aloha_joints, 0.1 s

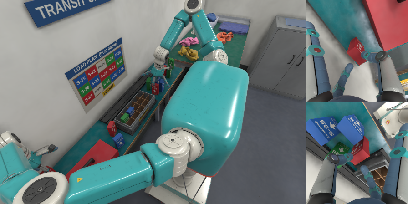R joints 125 65 -127 135 -91 48 170, 365 -229 106, 18 1 -98, -9 100 0, 26, tips 0 -20 124, 94 0 110, 0 20 123, -96 0 108. L joints 84 76 -90 72 -75 79 -155, 521 495 105, 1 -1 -100, -97 -23 -1, 27, tips 0 20 123, 94 0 111, 0 -20 123, -93 0 112. Torso joints 429. Base. Camera -2 472 744, 33 -60 -73, -88 -47 -2
[1.471, 1.326, -1.567, 1.257, -1.301, 1.376, -2.711, 0.21, 0.000, 0.020, 0.123, 0.094, 0.000, 0.111, 0.000, -0.020, 0.123, -0.093, 0.000, 0.112, 2.181, 1.135, -2.215, 2.355, -1.587, 0.839, 2.970, 0.20, 0.000, -0.020, 0.124, 0.094, 0.000, 0.110, 0.000, 0.020, 0.123, -0.096, 0.000, 0.108, 0.429, 0.000, 0.000, 0.000]

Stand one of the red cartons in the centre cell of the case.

[1.473, 1.326, -1.567, 1.257, -1.302, 1.378, -2.710, 0.21, 0.000, 0.020, 0.123, 0.097, 0.000, 0.108, 0.000, -0.020, 0.123, -0.096, 0.000, 0.108, 2.125, 1.142, -2.172, 2.352, -1.609, 0.863, 2.989, 0.26, 0.000, -0.024, 0.123, 0.097, 0.000, 0.108, 0.000, 0.023, 0.123, -0.096, 0.000, 0.109, 0.429, 0.000, 0.000, 0.000]
